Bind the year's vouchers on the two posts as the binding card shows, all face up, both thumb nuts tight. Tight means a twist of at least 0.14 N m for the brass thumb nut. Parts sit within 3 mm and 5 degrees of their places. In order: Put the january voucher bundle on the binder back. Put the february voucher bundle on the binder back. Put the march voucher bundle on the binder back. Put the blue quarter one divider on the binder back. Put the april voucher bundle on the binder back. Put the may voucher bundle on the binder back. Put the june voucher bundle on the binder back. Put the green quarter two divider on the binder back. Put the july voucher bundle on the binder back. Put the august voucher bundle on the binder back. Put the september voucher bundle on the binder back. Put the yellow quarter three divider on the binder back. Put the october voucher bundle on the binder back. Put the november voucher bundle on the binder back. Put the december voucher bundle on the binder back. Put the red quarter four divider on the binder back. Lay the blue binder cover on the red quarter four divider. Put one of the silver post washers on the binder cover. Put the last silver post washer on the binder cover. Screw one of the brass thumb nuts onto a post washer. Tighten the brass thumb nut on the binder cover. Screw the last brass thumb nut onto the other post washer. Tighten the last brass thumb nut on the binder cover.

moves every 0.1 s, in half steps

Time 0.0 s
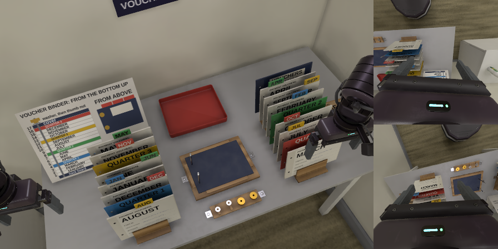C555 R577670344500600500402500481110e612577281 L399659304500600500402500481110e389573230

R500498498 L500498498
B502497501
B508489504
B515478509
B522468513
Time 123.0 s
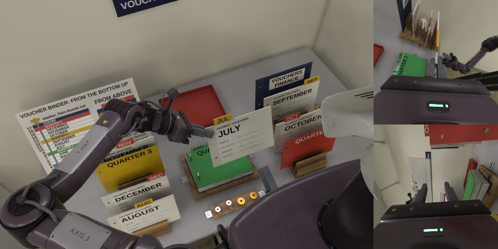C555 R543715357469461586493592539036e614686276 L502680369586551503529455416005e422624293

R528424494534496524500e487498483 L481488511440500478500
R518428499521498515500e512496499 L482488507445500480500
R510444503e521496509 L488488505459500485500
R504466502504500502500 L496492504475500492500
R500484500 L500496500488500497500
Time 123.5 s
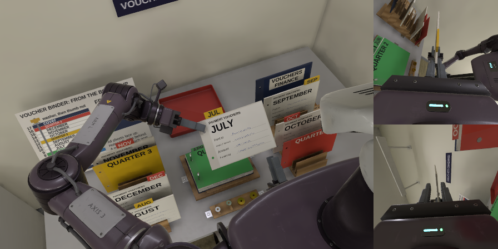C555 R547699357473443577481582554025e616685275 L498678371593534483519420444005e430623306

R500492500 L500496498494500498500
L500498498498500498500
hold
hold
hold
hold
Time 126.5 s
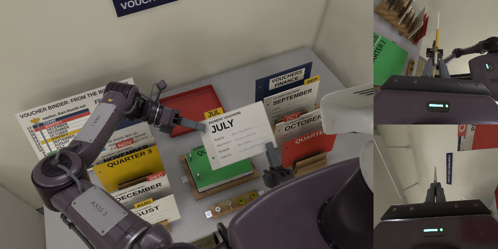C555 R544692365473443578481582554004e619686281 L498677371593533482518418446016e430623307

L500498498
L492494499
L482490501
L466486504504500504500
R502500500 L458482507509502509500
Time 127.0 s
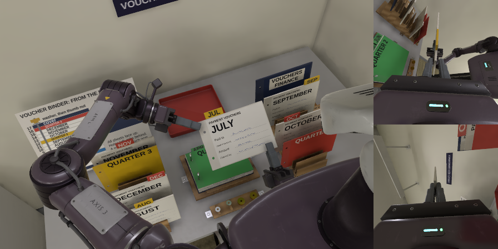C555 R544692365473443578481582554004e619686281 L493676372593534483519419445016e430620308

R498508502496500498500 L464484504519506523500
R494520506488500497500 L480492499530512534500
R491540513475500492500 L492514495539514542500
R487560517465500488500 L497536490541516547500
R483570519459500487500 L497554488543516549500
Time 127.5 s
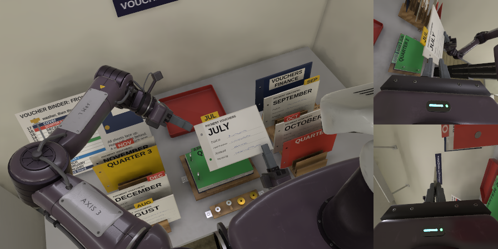C555 R542701369470459586487591538004e620685282 L487678372575565489534447422016e428608304

R481576519455500485500 L495564488543516549500
R481576519457500485500 L495570490543516547500
R483570517463500488500 L497570490539514544500
R489560511473500492500 L497570492530510532500
R494548504484498495500 L498570496519506521500
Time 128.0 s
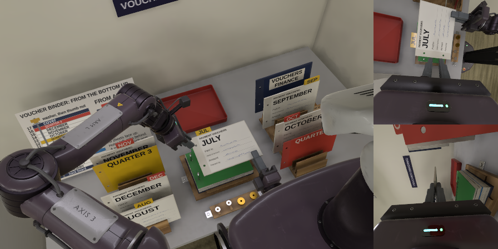C555 R537721373468496595499600503004e620686282 L486697370543590510534494406016e425607299

R498530502 L500554496511502511500
R502514502498500500500 L502534498
R502504500 L502518498
R502502496
hold
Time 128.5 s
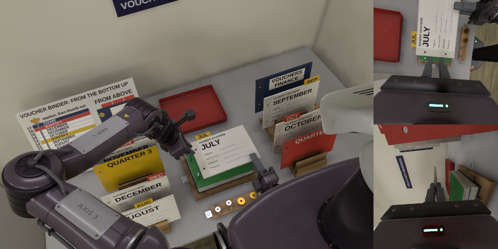C555 R537726374467500594500600500004e619686283 L486706370539591514533500406016e425610300

R502498498
hold
hold
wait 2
R496500496
R488502495
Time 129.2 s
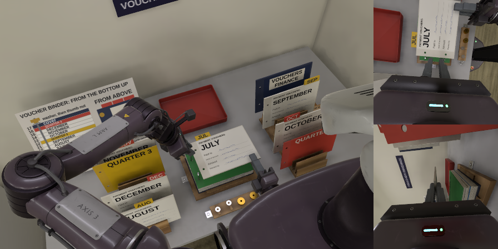C555 R536726374467500594500600500004e618686282 L486706370539591514533500406016e425610300

R479504491
R477506489
R483506491
R492506497 L502500498
R498508498500500500500
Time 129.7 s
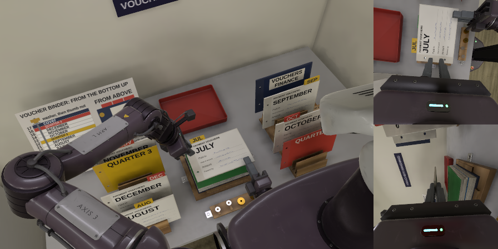C555 R531728372467500594500600500004e613688282 L486706370539591514533500406016e425610300

R500510500500500498500
R502512500503500490500
R500514498507500482500
R498512498507500482500
R500508498505500486500
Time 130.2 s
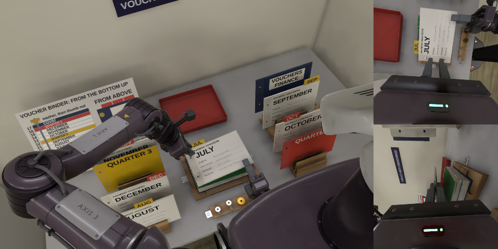C555 R531732372467501594513599504004e612688283 L486706370539591514533500406016e425611300

R502502498504500494500
hold
hold
R502498500502500500540 L512498495502496494509
R502498500500500500540 L525500490503488484500
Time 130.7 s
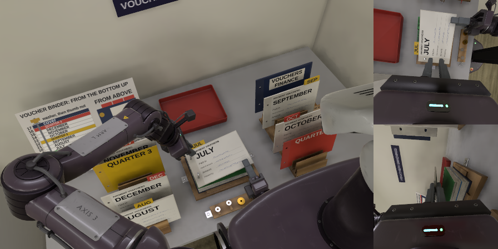C555 R531732372467501594516599505004e611688284 L487706369542590516536500407016e425611300

R502498498500500502540 L545502483506476470500
R502498498500502502540 L559500478507466455500
R502498498500502500540 L563494476509460449500
R502498498502500500531 L559490478511456445500
L551486481512456443500
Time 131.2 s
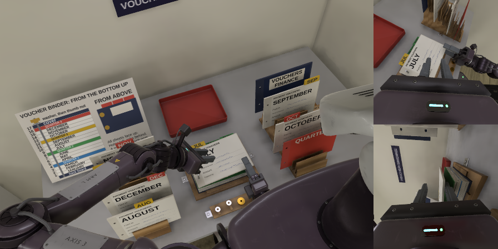C555 R531732372467500594515599505044e611689283 L502706364566563540562483423025e418624283

R502500498 L541482483513456445500
R505500492 L529478482511456445500
R509498481 L521478481510456443500
R514490465 L511482479512456443500e508548469
R515482455500498498500 L505484478513456445500
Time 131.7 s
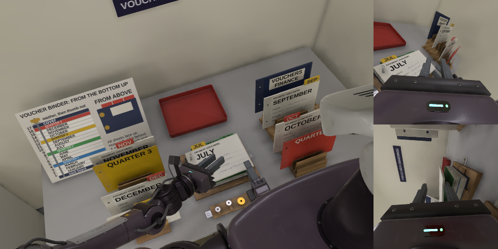C555 R532731366467500594515599505045e613688281 L507701359565522572572453449025e417637269

R508462463508488494500 L500492476513456445500
R496442476515476485471 L496502474513456445500
R483430489523462477500 L492510470511456445500
R470428496530450470500 L488516467510456443500
R455438493532444468500 L481524461512456443500
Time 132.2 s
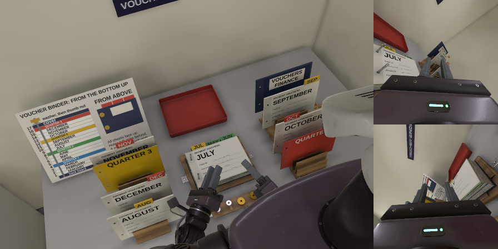C555 R527715362438494578530590531041e632682291 L504703351533488594555422470025e428660265

R443450484534442468500 L477530453513456445500e594604442
R430466472534442466500 L472536446511454445500e609594415
R419480463534442466500 L468546436511454445500e624578408
R417488459534442466500 L470550434511456447500e638560403
R419492459534442466500 L472554436509460451500e644538403
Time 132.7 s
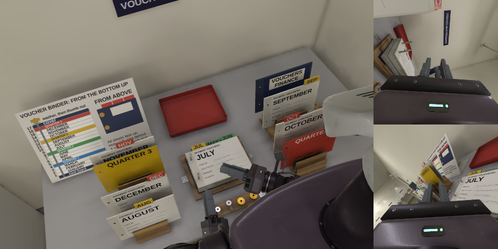C555 R507708354406502534527564572016e640673317 L496714336484474595520405478025e458682243

R425496461532442466500 L477544447506470464500e616518428
R429500460532442464500 L486530463502480476500e577506457
R433502462534442464500 L493516482501490488500e541502481
R438504464534442464500
R442504466534442464500
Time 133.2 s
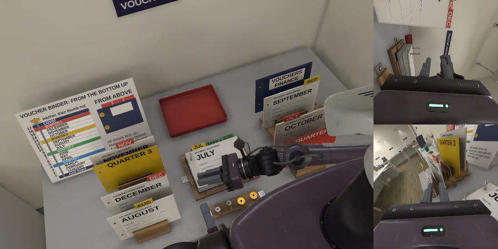C555 R489708344406531486497533594016e629668340 L493720330468476592508403477025e476685232

R448504467532442464500 L500498498
R452508473528450468500
R456512477522460475500
R467512480515474483500
R479508485
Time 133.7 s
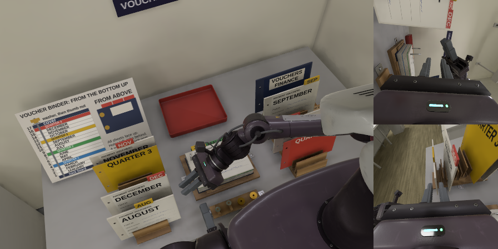C555 R477711338425556464468517593016e604661357 L493720330468476592508403477025e476685232

R490506493502498498500
R498502496
hold
hold
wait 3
L498500500
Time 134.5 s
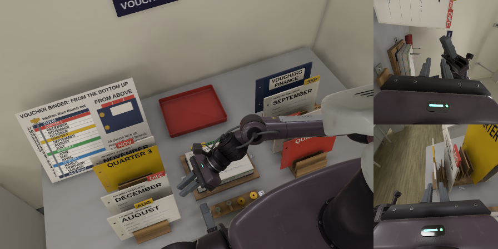C555 R476712337426556464468517593016e602661358 L493720330468476592508403477025e476685232

hold
hold
hold
R494504494
R483512489
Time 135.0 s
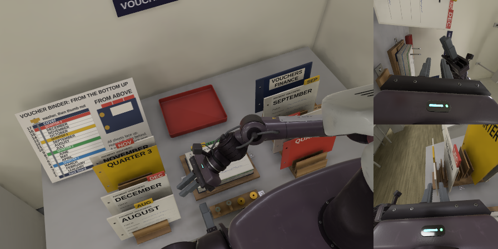C555 R476712337426556464468517593016e602661357 L493720330468476592508403477025e475685232

R471522484500498500500
R465526480
R469522482
R481514487502500500484
R492506493
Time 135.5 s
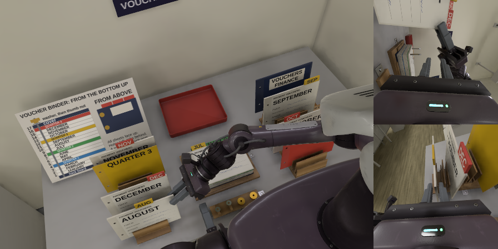C555 R468718333426557463467517593016e593664356 L493720330468476592508403477025e475685232

hold
hold
hold
hold
hold
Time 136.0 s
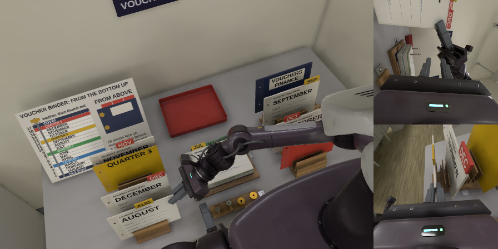C555 R467719333426557464467517593004e593664356 L493720330468476592508403477025e475685232

R504490502
R508478503
R513458511
R523438519
R534414526
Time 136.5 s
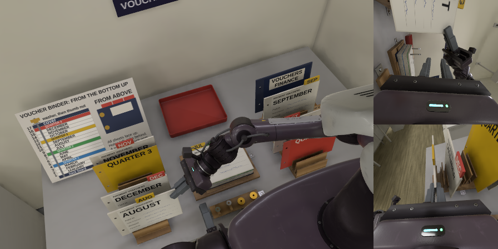C555 R470710335426557464467517593004e596661358 L493720330468476592508403477025e475685232

R544400531
R554402535
R569412538498500502500
R589436540
R605460543
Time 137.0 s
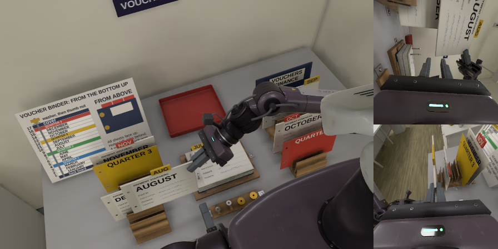C555 R487687346426557464468517593004e614650362 L493720330468476592508403477025e475685232

R615476545
R619482542
R609484543494500498500
R591484546486500495500 L500496498502500500500
R557488550471500490500 L498488502506500502500
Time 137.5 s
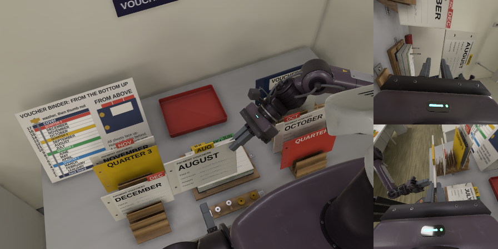C555 R517682358427556461468522592004e637640355 L493720330468475592508403477025e475685232

R528490554457498485500 L495476508510500503500e508502499
R506490556447498481500 L491454517520500507500e516502497
R498488556443500480500 L489434523529500510500e522504501
R495488552443500480500e411466550 L492426525533500512500e524506506
R495488546449500481500e409446546 L491428521533500512500e525508508
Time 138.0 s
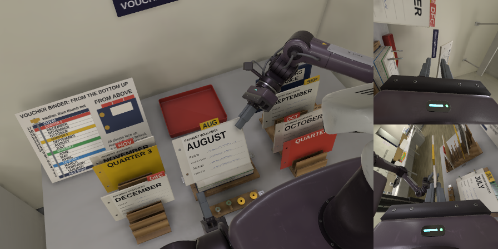C555 R521679373436542436475568569004e620635366 L491706336471455584515411457025e480685233

R496490534463502486500e426452531 L495446512525500508500e519506509
R497492520479502491500 L496468504514500505500e512502507
R501494508492500497500 L498482500508500503500e510502501
R500496500496500498500 Le508502497
hold
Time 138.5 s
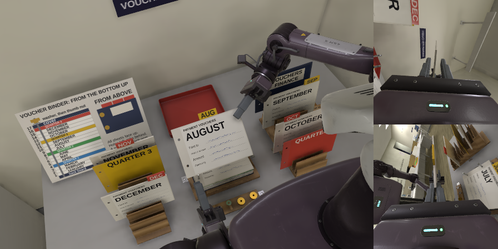C555 R520677379438533429481582554004e609628371 L490698338473443577519418446025e483686233

hold
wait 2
L500498498
R500498494 L500498496
hold
R500498494
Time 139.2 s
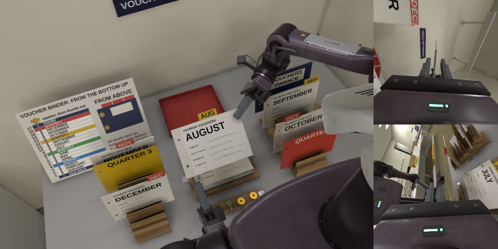C555 R520678379438533429481582554004e609628371 L491698338473443578519418446025e483686233

L498500498
hold
L500498500
L498494504
L495488512e498500502
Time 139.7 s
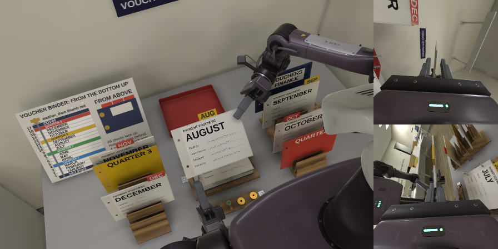C555 R520678379438533429481582554004e609628371 L490697339473443578519418446025e483686233

L489480523e496500502
L488472531502500500500
L490476527
L493484516500500500475
L496492506
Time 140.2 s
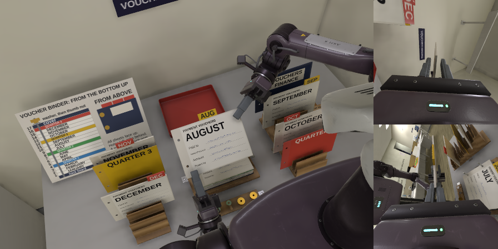C555 R520678379438533429481582554004e609628371 L488692346473442577519418446025e480686235

hold
R500496496
hold
hold
hold
hold
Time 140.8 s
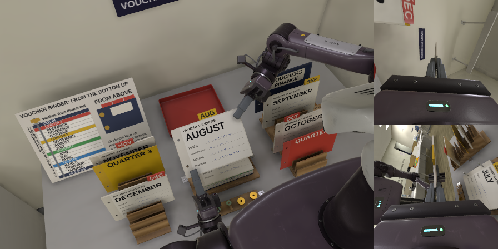C555 R520677379438533428481582554004e609628371 L488692346473442577519418446005e480686235

R500498496500500500515
R500498496500500500512
hold
hold
hold
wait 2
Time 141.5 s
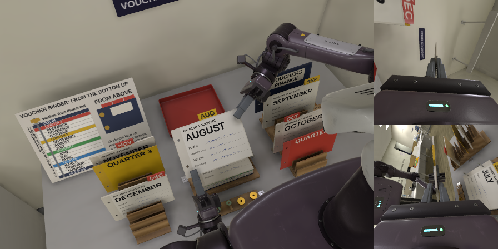C555 R520677379438533428481582554016e609628371 L488692346473443577519418446005e480686235

R506496502e500484502
R513492509
R521486523504500502500
R526484530508500501500e496458504 L500500498500500498500
R524482525522496501500e510452501 L502508504496500496500
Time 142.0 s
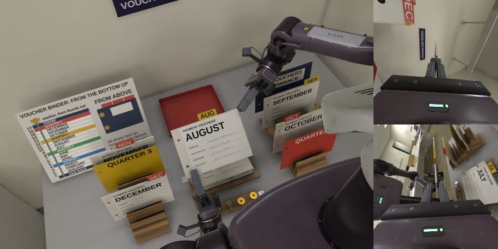C555 R525675385439536430480579558016e609621371 L488693346473443578519418447005e480686235

R515488513536494500500e524464494 L507520512488500495500
R494510498548492499500e528484494 L517540521475500492500
R473534486554492501500e528502494 L524560531465500488500
R452560477556492500500e516512495 L526572536459500485500
R438580470556492500500e500522498 L529576538457502483500
